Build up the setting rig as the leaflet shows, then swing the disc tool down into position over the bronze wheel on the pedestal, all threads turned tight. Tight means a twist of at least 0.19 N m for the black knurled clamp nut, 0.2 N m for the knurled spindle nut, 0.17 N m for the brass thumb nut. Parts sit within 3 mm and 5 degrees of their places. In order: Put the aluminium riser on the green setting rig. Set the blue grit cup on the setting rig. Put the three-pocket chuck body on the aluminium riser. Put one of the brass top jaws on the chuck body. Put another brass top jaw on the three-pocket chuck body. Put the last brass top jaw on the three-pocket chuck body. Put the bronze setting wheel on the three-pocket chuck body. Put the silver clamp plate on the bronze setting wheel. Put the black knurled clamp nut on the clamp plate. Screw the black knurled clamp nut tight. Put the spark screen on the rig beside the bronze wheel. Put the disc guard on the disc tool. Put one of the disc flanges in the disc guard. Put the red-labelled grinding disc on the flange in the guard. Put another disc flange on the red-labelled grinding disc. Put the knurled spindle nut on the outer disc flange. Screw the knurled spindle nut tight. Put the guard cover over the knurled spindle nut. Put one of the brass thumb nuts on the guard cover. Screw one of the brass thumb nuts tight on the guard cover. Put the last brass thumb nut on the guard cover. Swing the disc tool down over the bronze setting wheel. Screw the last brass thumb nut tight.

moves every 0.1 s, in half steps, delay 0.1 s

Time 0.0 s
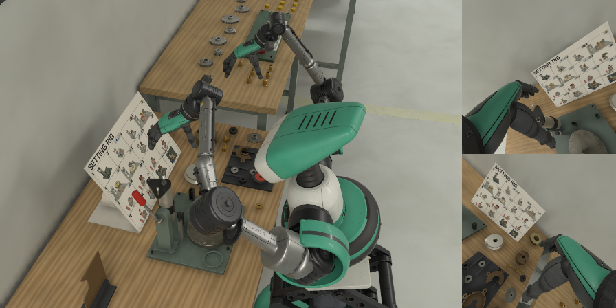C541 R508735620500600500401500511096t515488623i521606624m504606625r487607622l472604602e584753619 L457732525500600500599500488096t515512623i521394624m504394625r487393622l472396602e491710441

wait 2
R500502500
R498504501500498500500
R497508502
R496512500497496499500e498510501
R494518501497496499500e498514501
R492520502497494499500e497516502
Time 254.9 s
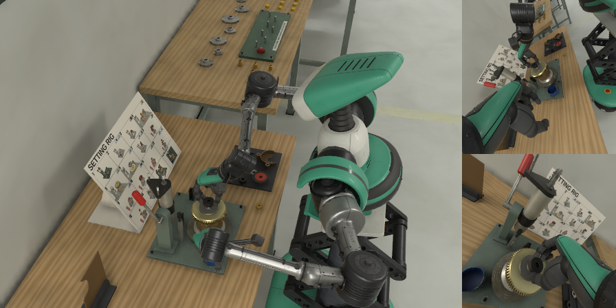C541 R480785520499600500412499547029t513523624i524568625m506567625r490542557l478541551e522731591 L490767449500600500518500402022t515479624i515428625m506457574r490460566l479461560e572730411

R500496500500418500500t501499500i500503500m500502500
R502500503500384500500t501499500i500503500m500502500e512500606
R503502505500374500500t500497500i500504500m500504500
R502502503500376500500m500503500e520516592
R503502501500382500500t500498500i500502500e519518574
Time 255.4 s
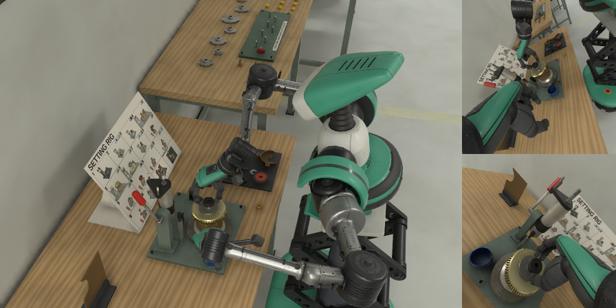C541 R480784520499600501403500475037t515520624i524572625m506572625r490541558l478540553e525732610 L490767449500600500518500402022t515479624i515428625m506457574r490460566l479461560e572730411

R500502500497390499500t500501500m500501500r500499504l501499502
R500502500497396499500l501498503e508532530
R500500500497400499500l500499505
R500500500497400499500r500500502l500500504
R500500500497400499500r500500502
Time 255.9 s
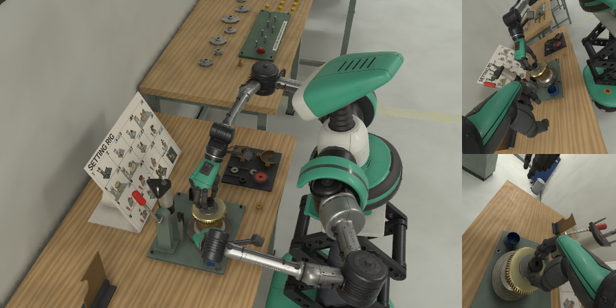C541 R480785520499600502454502411039t515520624i524574625m506573625r491540562l479538556e527737617 L490767449500600500518500402022t515479624i515428625m506457574r490460566l479461560e572730411

R500502500497394499500t500505500i500495500m501495500r499500504l500501502
R499502498499386498500e478518409
R501500497499396498500t500505500i499500500m500495500
R502498499498436501500t500504500m500500499r500500501
R503498501498496501500i499497499m500498499e499494498
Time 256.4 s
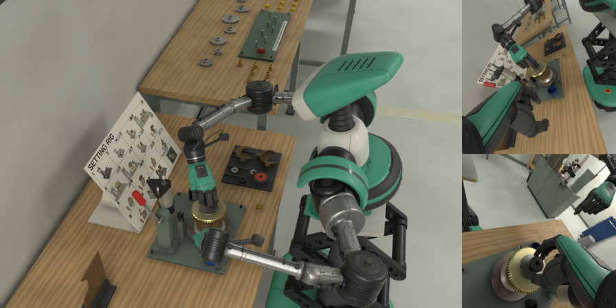C541 R480785519500600501548501412032t515524625i524572625m506570626r490540566l478539559e522746598 L490767449500600500518500402022t515479624i515428625m506457574r490460566l479461560e572730411

R501500502501562502500t501509498i500493499m500495498r500500498l501500498e511490563
R501498502502602499500i500494499r500500497
R501498502500612500500t502510497i500495499l501501497e521470589
R501498502498606501500t502511497i499494499m500493498r500500497
R502496499498600501500t503513497i499493499r500500497l501500498
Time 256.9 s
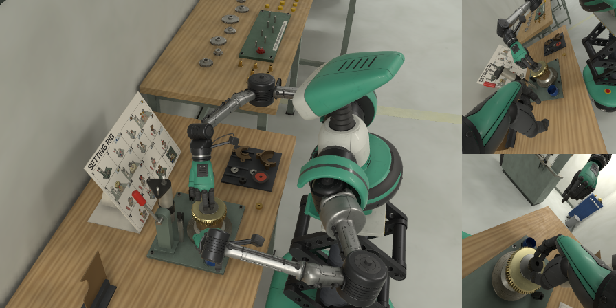C541 R480786520500600502497502400030t514525624i524570625m506570625r490540564l479540557e525742611 L490767449500600500518500402022t515479624i515428625m506457574r490460566l479461560e572730411

R502496499498596501500t503515497i499492499m500492498l500500498
R502496499498596501500t503517495i499491498m499491497r500500497l500500498e503472501
R500494500498604501500t503518495l500500498e493512483
R499492498498612501500r500501497l500501498
R498492497500620500500l500501498
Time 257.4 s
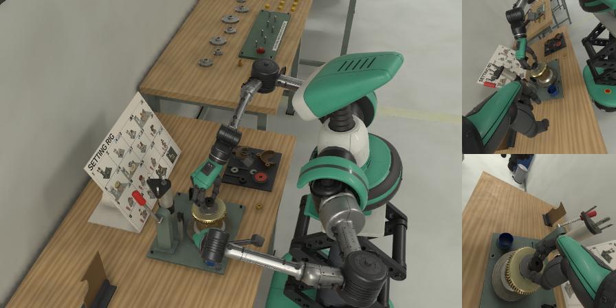C541 R480785520500600501416500445028t515525624i524569625m506568625r490540559l479540554e526735613 L490767449500600500518500402022t515479624i515428625m506457574r490460566l479461560e572730411

R498492497500624500500
R498492497500626500500i498492498m500493498r500501498l500501498e482488391
R498492497503620501500e490482386
R498492497503580501500e497482419
Rr500502499
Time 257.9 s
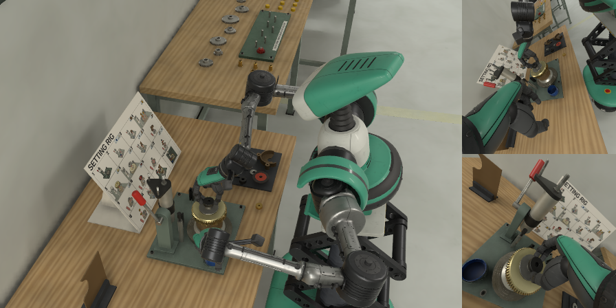C541 R480785520500600500410500544029t514524624i523569625m506568625r490542556l478542551e522731591 L490767449500600500518500402022t515479624i515428625m506457574r490460566l479461560e572730411

hold
hold
R499496498502504499500t502510498i500496499m500496499r500499500
R501500497502500499500t499500500i499500500m500500501
R501502497502458499500t500499500i500501500m500501500
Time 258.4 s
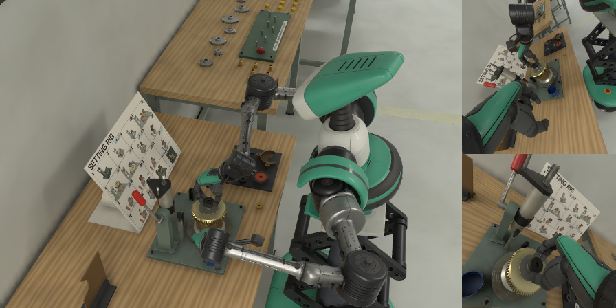C541 R480785520499600501414499551029t513524624i524569625m506568625r490543556l478542551e522731589 L490767449500600500518500402022t515479624i515428625m506457574r490460566l479461560e572730411

R502500499499408498500t500498500i500502500m500502500e503518586
R502500503499378498500t500498500i500502500m500502499
R502500503498374501500t500497500i500503500m500502499
R501498502498376501500m500502500
R502498499498382501500t501498500m500502500r500499502l500498504
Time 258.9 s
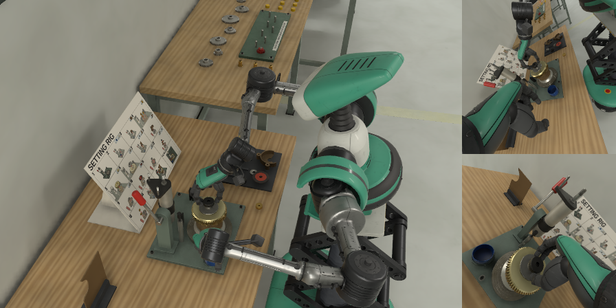C541 R481786520500600502402501481035t513521624i523572625m505571625r490542556l478542551e524735607 L490767449500600500518500402022t515479624i515428625m506457574r490460566l479461560e572730411

R500498500497388499500t502499500m501502500r500498506l500499503e514528545
R498500501497394499500t502500500r500499505l501498506
R497500502497396499500l501499502
R498498501497396499500r500500502l500500502
R500498500497394499500t500503500i500498500m500498500r500500505l500499504
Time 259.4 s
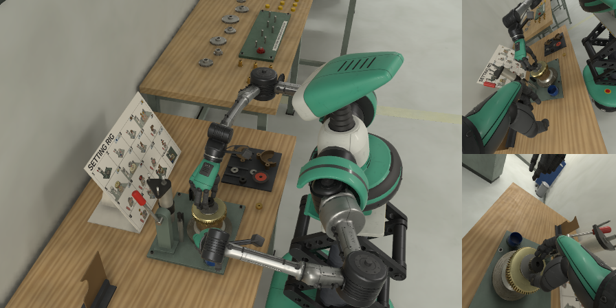C541 R481786520500600502460502408039t515519624i523573625m506574625r490541561l479540556e526743616 L490767449500600500518500402022t515479624i515428625m506457574r490460566l479461560e572730411

R499500498497388499500t500505500i500496500m500495500
R499500498497384499500t500505500i500496500e480500401
R502500499497414499500t500504500i500501500m500495500
R502498499t500501500i500499500m500499500
R501500502501532502500t500506498i500497499m500498499r500500499l501501499e503498533
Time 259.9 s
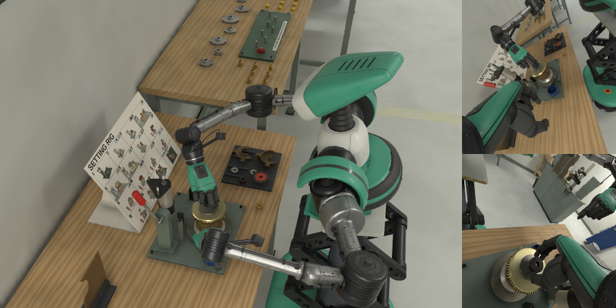C541 R481786519500600500550500413032t515523625i523571625m506570625r490541566l478539560e522747597 L490767449500600500518500402022t515479624i515428625m506457574r490460566l479461560e572730411

R501500502503588501500t500511497i500494499m500497498r500500497l501500497
R502500503502612499500t501513497m500495498l501500497e520482599
R503498501500612500500t502511498i499494499m500494498r500500497l501500497
R502498499498606501500t503510498r500500497l501500497
R502498499498602501500
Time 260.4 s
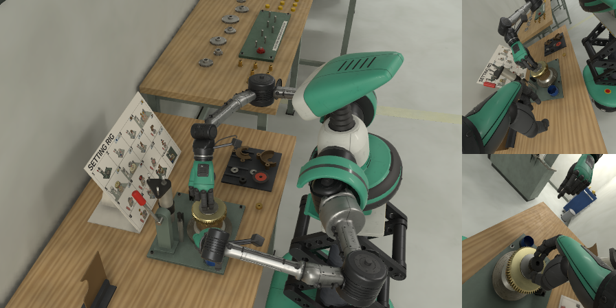C541 R480786520500600502487502401029t514525624i524570625m507570625r490541563l479539557e525744613 L490767449500600500518500402022t515479624i515428625m506457574r490460566l479461560e572730411

R503498501498598501500t503510498r499500497l500500498e505470509
R502498499500602500500r499500497l500500498
R502498499500608500500
R501498497501614502500t503510498r500501497l500501498
R501498497501622502500
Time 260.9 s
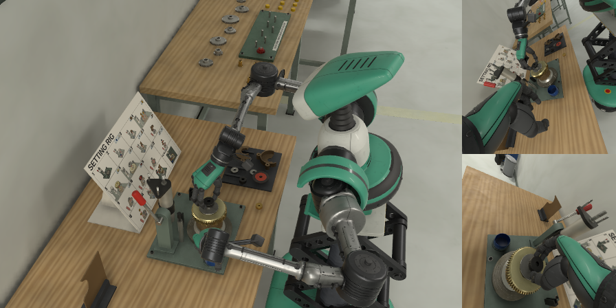C541 R481786520501600501410501456029t515525624i524570625m507569625r490540558l479539553e525734611 L490767449500600500518500402022t515479624i515428625m506457574r490460566l479461560e572730411

R499496498501626502500e480484396
R499496498503628501500
R499496498503596501500t503511498r500501499l500501499
R501496497501550502500
hold
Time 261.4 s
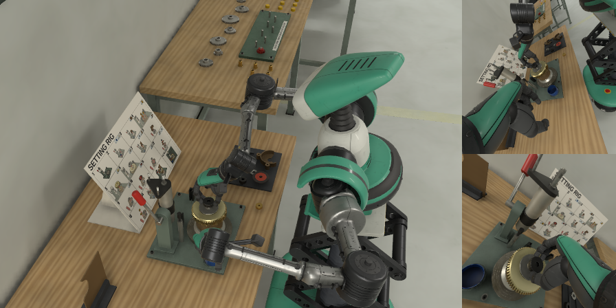C541 R481785520500600501410500544029t515524624i524569625m506569625r490541557l479540552e522734591 L490767449500600500518500402022t515479624i515428625m506457574r490460566l479461560e572730411

hold
hold
R499498498502504499500t502508498i499496499m500497499r500501500l500501500
R501500497502500499500t501502500i500499500m500499500r500501500l500501500
R501500497500458500500t500499500i500501500m500501500r500499500l500499500e502490540
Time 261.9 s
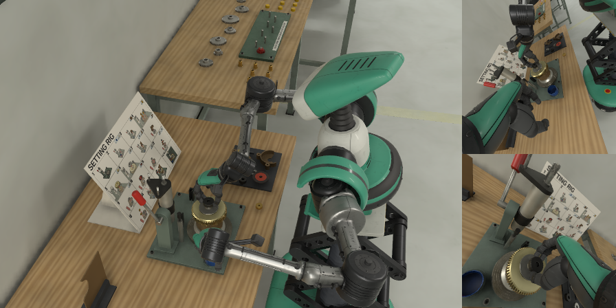C541 R481785520500600501414499551030t514524624i523569625m506569625r490542556l478542551e522734589 L490767449500600500518500402022t515479624i515428625m506457574r490460566l479461560e572730411

R500500500498408501500t500499500i500501500m500501500r500499500l500499500
R501498502500380500500t500498500i500502500m500501500
R502498503500374500500t500498500i500503500m500502500e518512605
R503500501498378501500t500498500i500502500
R503500501497384499500t500498500r500500501l501500501e521514573
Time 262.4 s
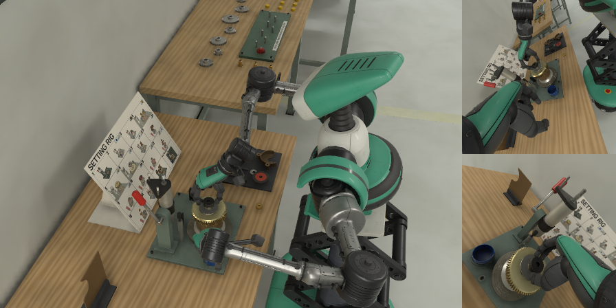C541 R481786519500600502402501481035t515522624i524572625m506571625r490541556l478541551e524734607 L490767449500600500518500402022t515479624i515428625m506457574r490460566l479461560e572730411

R500500500497392499500i500501500m500501500r500500503l500500503
R497498502497398499500r500499503l501499503
R498500501497402499500
R498500501497400499500r500500502l500500502e494542481
R500500500497396499500t500501500i500499500m500499500r500500507l500499506
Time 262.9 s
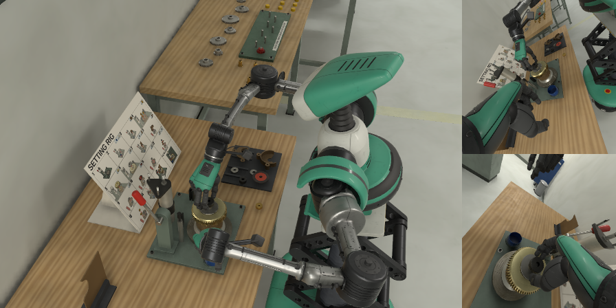C541 R481786520500600502465502406038t515520624i524574625m506573625r490541559l479540554e526742615 L490767449500600500518500402022t515479624i515428625m506457574r490460566l479461560e572730411

R499498498497388499500t500505500i500495500m500495500
R500500500497382499500e477510403
R502500499497406499500t500505500i500495500m500495500
R502500499500450500500t500501500i500499500m500499500
R500500500501518502500t500506499i500498499m500498499r500500499l501500499
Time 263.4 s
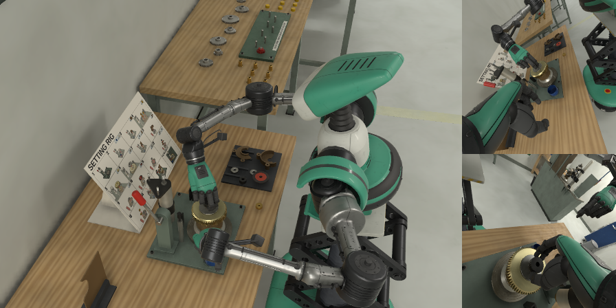C541 R481786519500600501549500413031t515523625i524569625m506569625r490541566l478539560e522746597 L490767449500600500518500402022t515479624i515428625m506457574r490460566l479461560e572730411

R499500503503578501500t500511497i500497499m500497498r500500497l501500497e512492578
R502500503500610500500i499496499m500496498
R503498501500612500500t502510498i499495499m500495499r500500497l501500497
R502498499498606501500t503510498i499494499m500494498r500500497l501500497
R502498499498602501500e515436535
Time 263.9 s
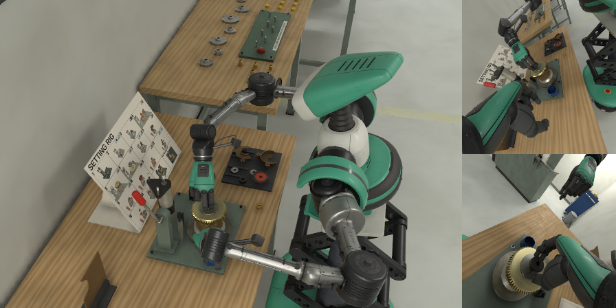C541 R481786520500600502491502400030t513525624i524570625m506570625r491541563l479539557e525742613 L490767449500600500518500402022t515479624i515428625m506457574r490460566l479461560e572730411

R503498501500600500500r499500497l500500498e508454514
R503498501500604500500r499500497l500500498e497500490
R502498499500614500500e486520464
R499496498500622500500r500501497l500501498
R501496497501626502500
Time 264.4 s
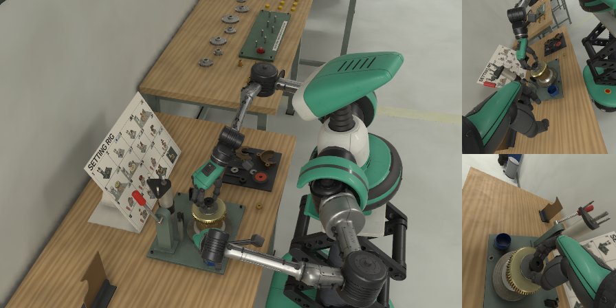C541 R481786520501600501416501446029t514525624i524570625m507569625r490540559l479539553e526737614 L490767449500600500518500402022t515479624i515428625m506457574r490460566l479461560e572730411

R501496497503626501500e479484395
R499496498503626501500e486478382
R499496498503596501500m499495499r500501499l500501499
R501496497504550502500
hold
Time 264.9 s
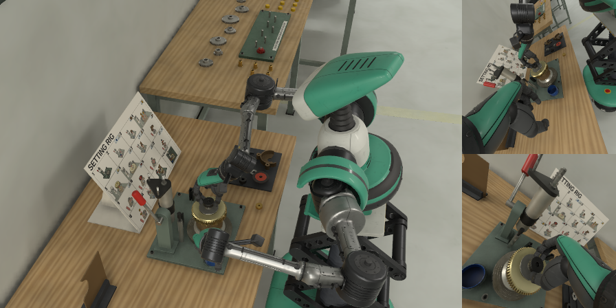C541 R481786520500600500410500544030t514524624i524569625m506569625r490541557l479540552e522734592 L490767449500600500518500402022t515479624i515428625m506457574r490460566l479461560e572730411

R500496500
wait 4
R500494500
hold
hold
R500496500500502500500t503511498r500501500l500501500
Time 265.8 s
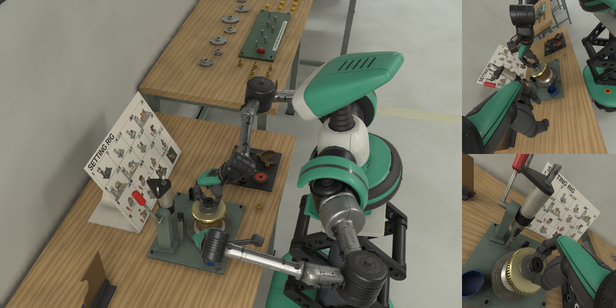C541 R481785519499600501413499549030t514524624i524569625m506569625r490542556l478541551e522734589 L490767449500600500518500402022t515479624i515428625m506457574r490460566l479461560e572730411

R500498500500504500500t501505499i499498499m500498499
R502498499500500500500t499500500i500501500m500501500r500499500l500499500
R502498499499458498500t500499500r500499500l500499500
R500498500499408498500t500498500i500502500m500502500e505492582
R501500502500380500500t500497500i500502500m500502500
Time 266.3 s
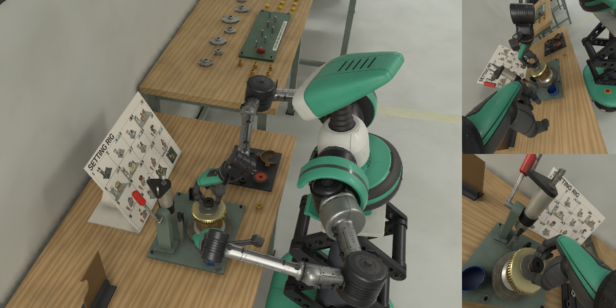C541 R480785519500600501403500524033t514522624i524570625m506571625r490541556l478541551e522733596 L490767449500600500518500402022t515479624i515428625m506457574r490460566l479461560e572730411

R502500503498374501500t500497500i500503500m500502500e519508606
R503500501497378499500
R501500502497384499500m500501500r500499502l501499502e520516571
R501502502498392501500t501500500r500499506l501499505
R498500501498396501500m501501500r500499505
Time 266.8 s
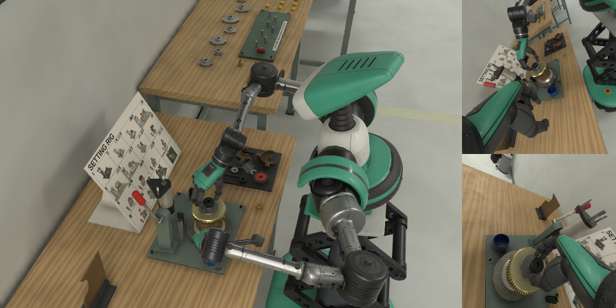C541 R481786519500600502423502436038t514520624i524573625m506573625r490541557l478540552e526736614 L490767449500600500518500402022t515479624i515428625m506457574r490460566l479461560e572730411

R500500500497398499500
R500500500497396499500r500500502l500500502
R500500500497394499500t500502500i500499500m500498500r500500505l500499504
R499500498499388498500t500505500i500496500m500495500e480526424
R499502498499382498500m500495500e479504399
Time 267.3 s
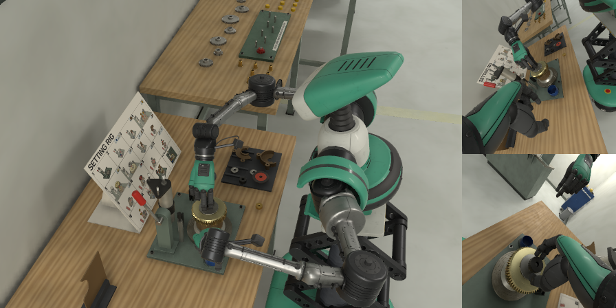C541 R481786520499600502503502400037t515521624i524573625m506573625r491540565l478539558e525746612 L490767449500600500518500402022t515479624i515428625m506457574r490460566l479461560e572730411

R501500497497410499500t500504500i500495500m500495500
R502498499497456499500t500501500i500499500m500499500
R501500502501524502500t500506499i500499500m500498499r500500499l501501499e504494528
R501500502503582501500t500511497i499497499m500497498r500500497l501500497
R502500503502610499500t500513497i499495499m500495498l501500497
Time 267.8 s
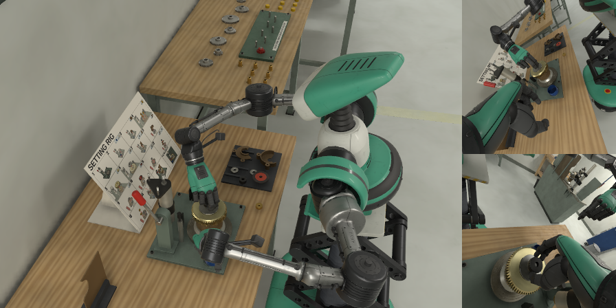C541 R480786519499600501537502407031t515523624i524570625m506569625r490540566l479539559e522746599 L490767449500600500518500402022t515479624i515428625m506457574r490460566l479461560e572730411

R503498501500612500500t503511498r500500497l501500497e521464585
R503498498498608501500t505511498i499493498m499493498r500500497l501500497
R503498498498604501500t507510498
R506498499498600501500t508511498r499500497l500500498e508460514
R506498499500606500500e496504489
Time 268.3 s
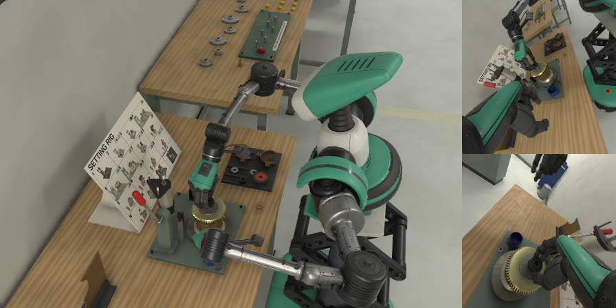C541 R480786520500600502448501415028t510525624i524569625m506568625r491540561l480539555e527737616 L490767449500600500518500402022t515479624i515428625m506457574r490460566l479461560e571730411

R503498498500614500500t509511498r500500497l500501498e486518464
R499498498500624500500
R499496498501628502500
R500498496501628502500r500501498l500501499e481482394
R500498496501626502500e487480383
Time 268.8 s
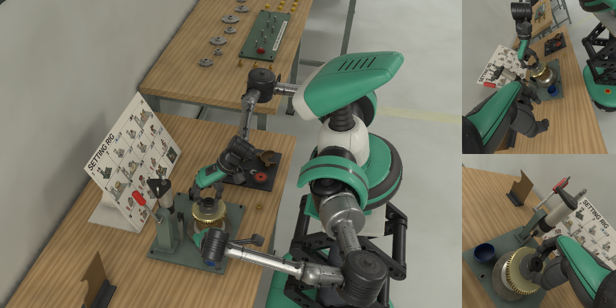C541 R481786520501600500401501510029t513524624i524569625m506568625r491540558l479540552e523736601 L490767449500600500518500402022t515479624i515428625m506457574r490460566l479461560e571730411

R500498496504594502500
R501498497504548502500t506513497i499495499r499501499l500501499
hold
hold
Rt504512497r500502499
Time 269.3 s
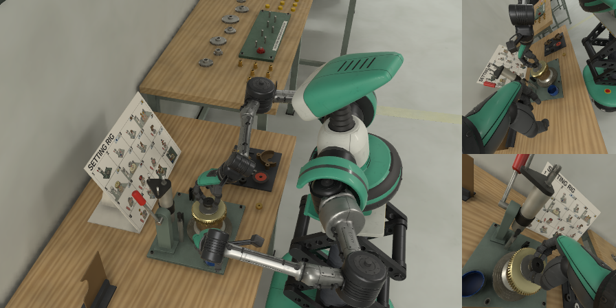C541 R480785519500600501413499550029t516524624i524568625m506569625r490541556l478542551e522734589 L490767449500600500518500402022t515479624i515428625m506457574r490460566l479461560e572730411

Rt502508499i499497500m500495499r500501500
Rt500502500i500499500m500499500r500499500
Rt500499500i500501500m500501500r500499500
Rt500499500i500501500m500501500
Rt500498500i500502500m500502500
Rt500498500i500503500m500503500
Rt500497500i500504500m500503500
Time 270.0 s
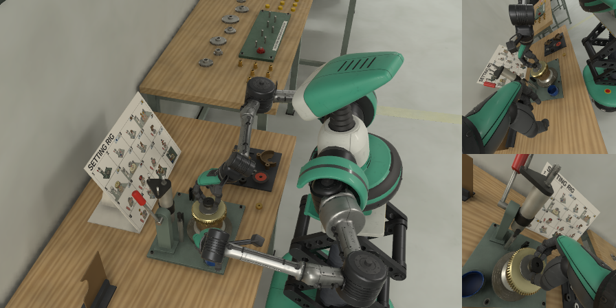C541 R480785519499600501413499550035t515522625i524571625m506572626r490541556l478542551e522734589 L490767449500600500518500402022t515479624i515428625m506457574r490460566l479461560e572730411

Rt500497500i500502500r500499502l500499502
Ri500501500m500501500r500499506l500499503
Ri500501500m500501500r500499505l501498506
R500500500500488500500l500500504
R500500500500454500500r500500502l500500502
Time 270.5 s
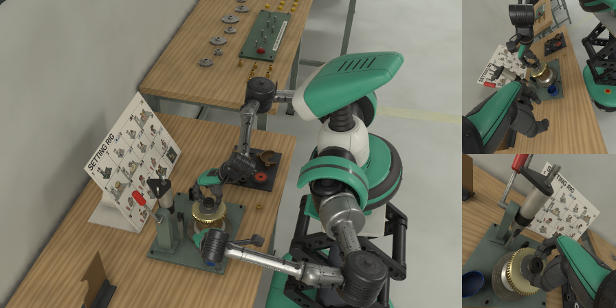C541 R481785519500600501412499548040t515519624i524574625m506575626r490540561l479540556e522734590 L490767449500600500518500402022t515479624i515428625m506457574r490460566l479461560e572730411

R501502502500420500500r500500502l500500502e505494573
R502500503500404500500r500500502
R502498503498412501500r500500502
R502498499498446501500r500500502l500500501
Rt500504500i499497500m500496500r500500502l501499502
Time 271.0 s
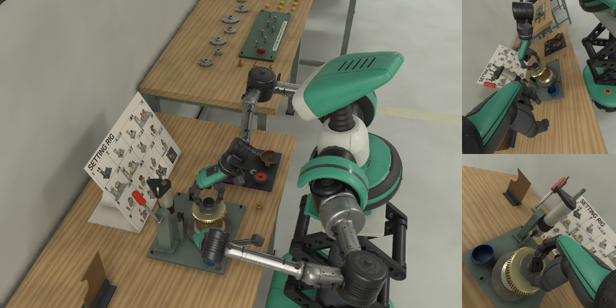C541 R481786520500600502401500487040t515519624i524574625m506575626r490540564l478540558e523734604 L490767449500600500518500402022t515479624i515428625m506457574r490460566l479461560e572730411

R501500497t500510500i499491500m500490500r500500502
Rt500512500i500489500m500487500
Ri500489500m501491500
R501500502t501510497i499497499m500495497r500500499l500500499
Rt502525492i498492497m500489494r500500497l500500498
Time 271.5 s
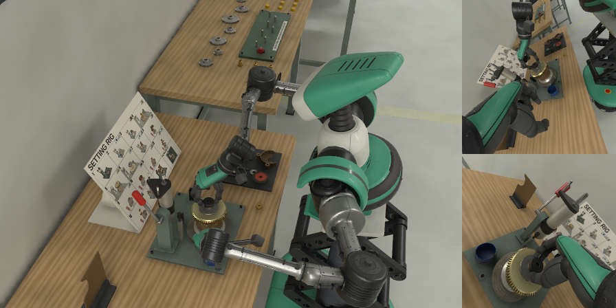C541 R480785519499600501401500483029t515523625i524567626m507569627r490540566l479539560e524735607 L490767449500600500518500402022t515479624i515428625m506457574r490460566l479461560e572730411

Rt504538484i497485494m499482491l500500497
Ri498483494m499481491r500500497
Rt504538484i498481494m499479491r500500497l501501497
Rt503537484r500500497
R500498500500504500500r500500497l501501498
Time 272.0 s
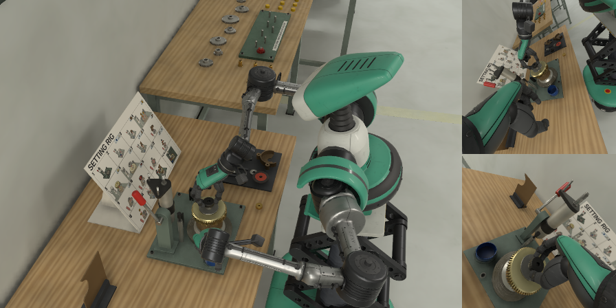C541 R481786519500600501401500483027t516526624i525568625m506569626r490540562l479539556e524735607 L490767449500600500518500402022t515479624i515428625m506457574r490460566l479461560e572730411

R500498500500518500500r500500497l500500498
R500498500500532500500e496490472
R498498501500540500500r500501498l500500498
R499498503500542500500
R499498503500544500500t509538484r499501498l500501498
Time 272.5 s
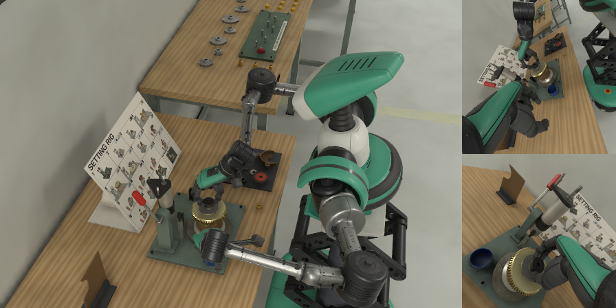C541 R481786519500600501400499505027t511526624i525566625m507569626r491540558l479540553e523734602 L490767449500600500518500402022t515479624i515428625m506457574r490460566l479461560e572730411

R500498504502538499500
R500498504502524499500t512538484m499478491r499501499l500501499
hold
Rt514538484r500502499l500501500
hold
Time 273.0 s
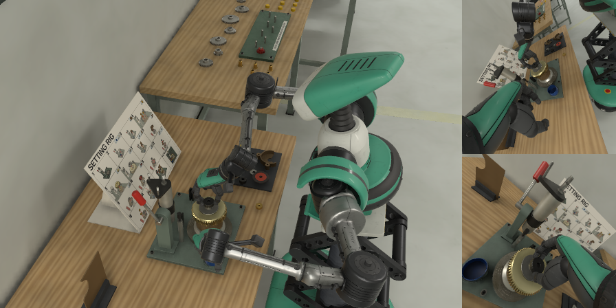C541 R481786519500600501403499525026t509526624i526565625m508570626r490541556l478541551e522734596 L490767449500600500518500402022t515479624i515428625m506457574r490460566l479461560e572730411

Rt515538483m497477490
R502498503500510500500
R502498503500522500500
R502498503500522500500
Rt514538483
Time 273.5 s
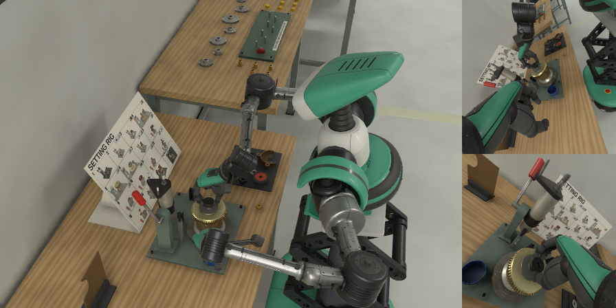C541 R481785519499600501406499534026t511526624i526566625m507569626r490543556l478542551e522734594 L490767449500600500518500402022t515479624i515428625m506457574r490460566l479461560e572730411

hold
Rt515538483i495482493
hold
R501498502t510526491i497488496m499485494
Rt502506499i500497499m500496499
Rt499500500i501500500m500501500
Rt499499500i500501500m500501500
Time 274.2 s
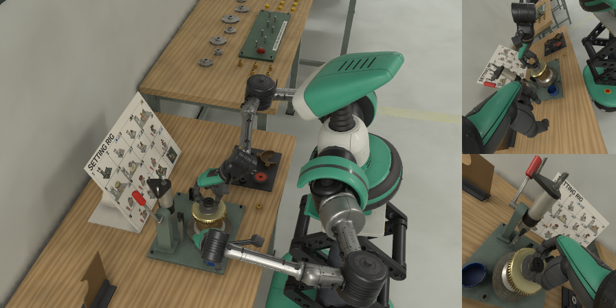C541 R481785519499600501406499535030t513524624i526567625m507570626r490543556l478542551e522734593 L490767449500600500518500402022t515479624i515428625m506457574r490460566l479461560e572730411

Rt500499500i500502500m500502500
Rt500499500i500502500m500502500
Rt501494500i500506500m500506500r500499502l500499501
Rt502494499i498507500m500504499r500497503l500500503
Rt502497500i498504500m500501499r500498506l500499504
Rr500499504
